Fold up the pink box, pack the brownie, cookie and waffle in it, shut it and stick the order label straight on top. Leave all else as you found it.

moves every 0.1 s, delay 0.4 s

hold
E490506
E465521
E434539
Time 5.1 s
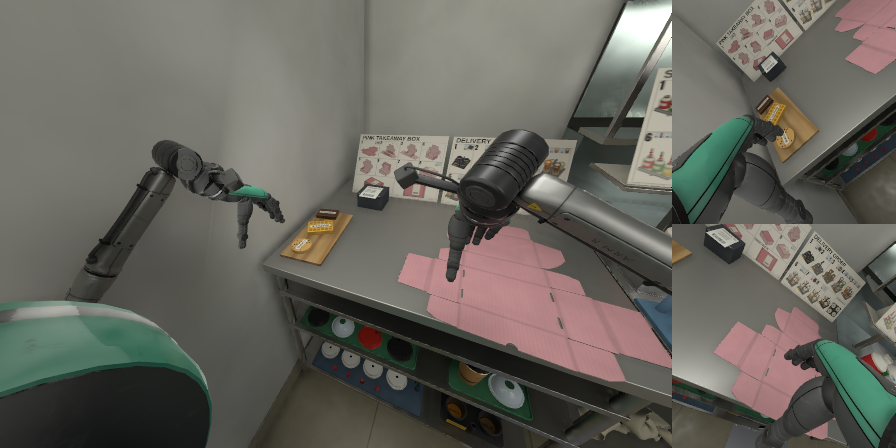C532 R552571328500600499553501585096t515488623i521606624m504606625r487607622l472604602e594552248 L452572357500600500447499415096t515512623i521394624m504394625r487393622l472396602e396573285 E532527

E414552
E414552
E437538
hold
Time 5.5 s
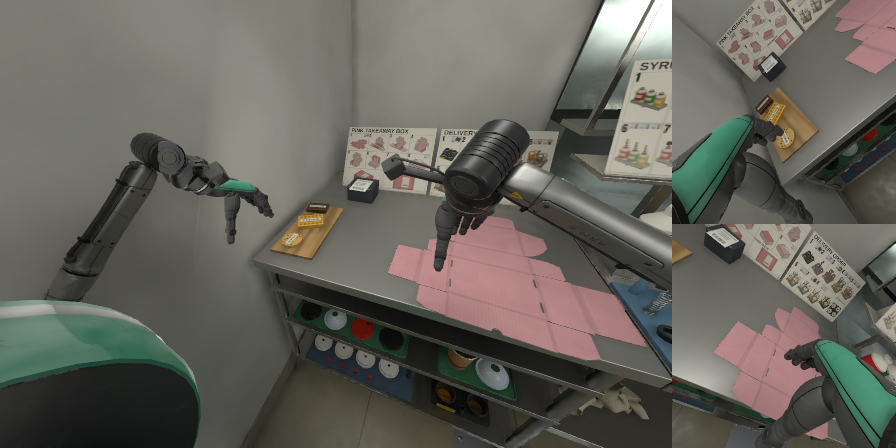C535 R544570332500600499547501588096t515488623i521606624m504606625r487607622l472604602e592551256 L442571354500600500454499411096t515512623i521394624m504394625r487393622l472396602e392572278 E528530

hold
hold
hold
hold
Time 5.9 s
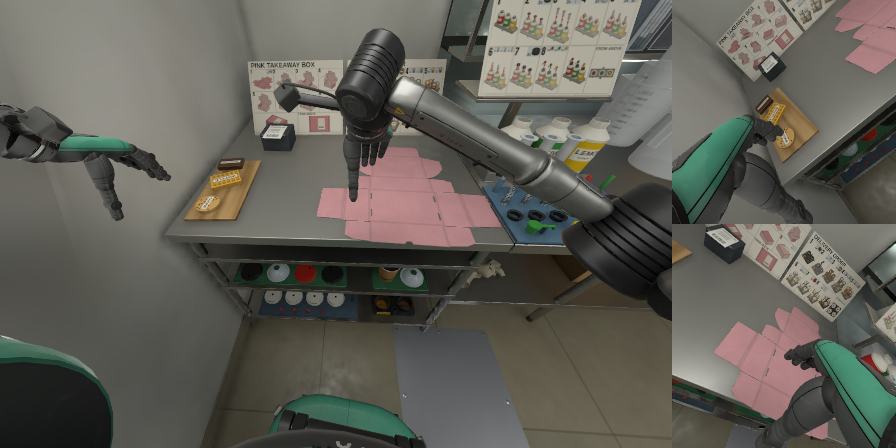C547 R507565343500600499515501599096t515488623i521606624m504606625r487607622l472604602e577546286 L403566330500600499485499401096t515512623i521394624m504394625r487393622l472396602e381567242 E509541

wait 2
B501496503
B505488509
L502499500 B510477516
B514466523
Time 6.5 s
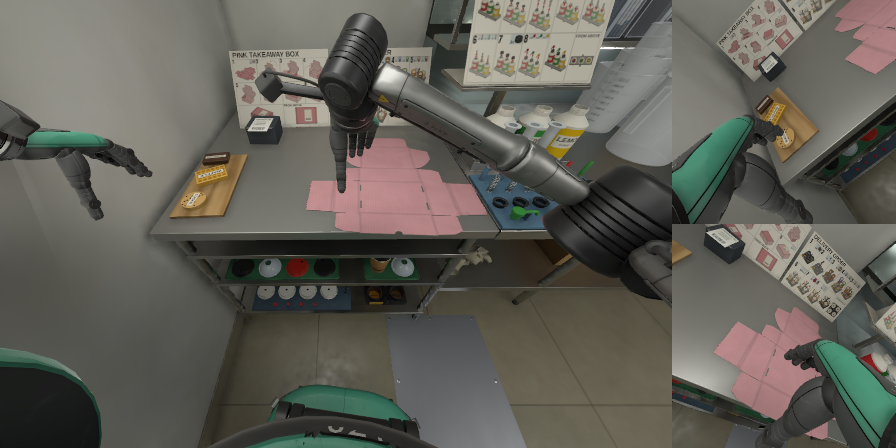C548 R504565343500600499513501599096t515488623i521606624m504606625r487607622l472604602e575545288 L401566328500600499488499401096t515512623i521394624m504394625r487393622l472396602e380567239 E507542

B518457530
B522450536
B525445540
B526441542
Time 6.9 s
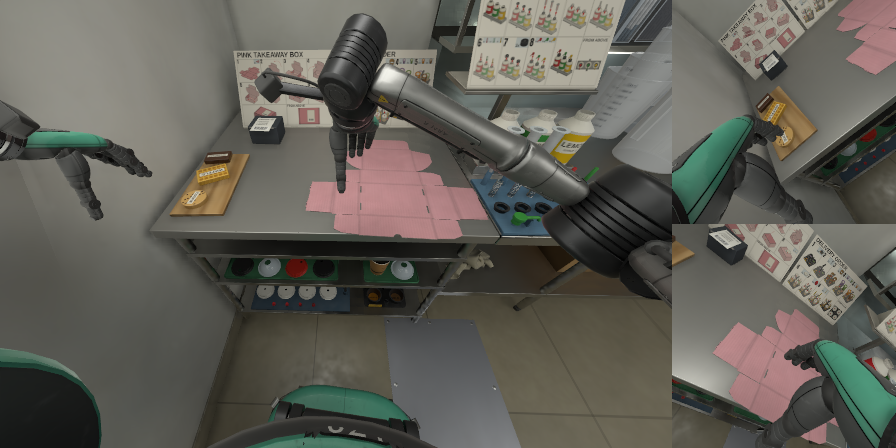C548 R504565343501600499513500599096t515488623i521606624m504606625r487607622l472604602e575545288 L401566328500600500488500401096t515512623i521394624m504394625r487393622l472396602e380567240 E507542

B526440543
R507502503 B526441542
B525445539
B522451535
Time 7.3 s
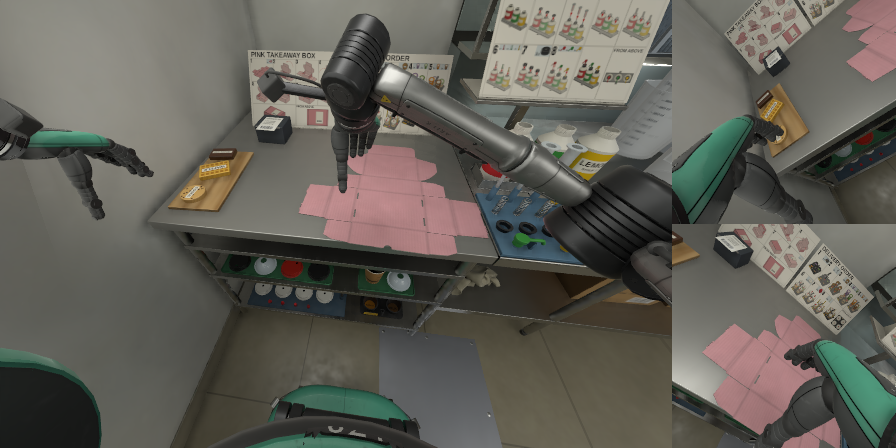C548 R505565343501600500513500599096t515488623i521606624m504606625r487607622l472604602e577546288 L402566328501600500488500401096t515512623i521394624m504394625r487393622l472396602e381567241 E507542

B518459530
B514468524
B509477516
B504488508
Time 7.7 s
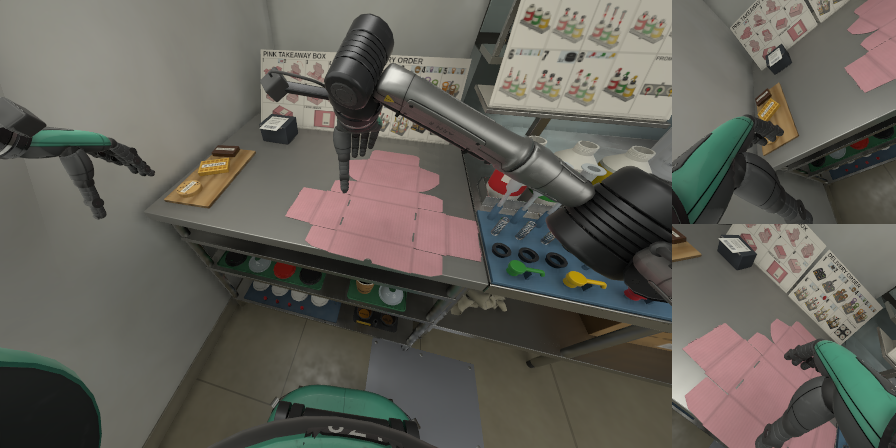C548 R505565344500600499513501599096t515488623i521606624m504606625r487607622l472604602e575546287 L402565328499600500488500401096t515512623i521394624m504394625r487393622l472396602e378567241 E507542

hold
hold
hold
hold
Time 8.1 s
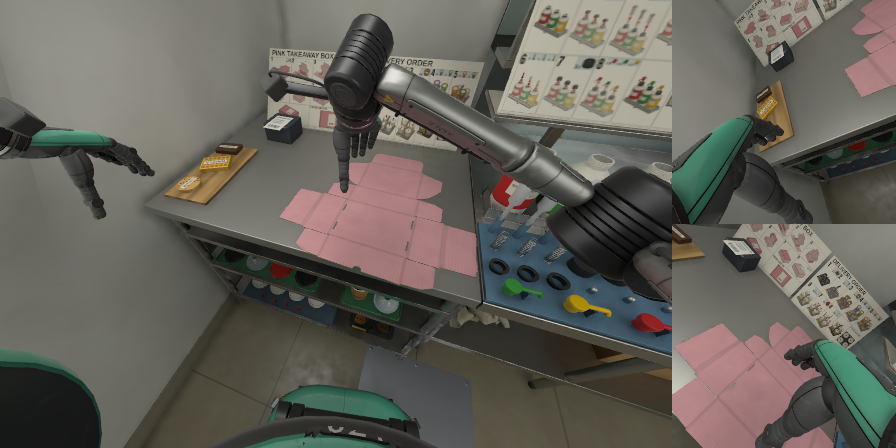C548 R505565343500600499513501599096t515488623i521606624m504606625r487607622l472604602e577546288 L402565328500600499488499401096t515512623i521394624m504394625r487393622l472396602e380567240 E507542

hold
hold
hold
hold
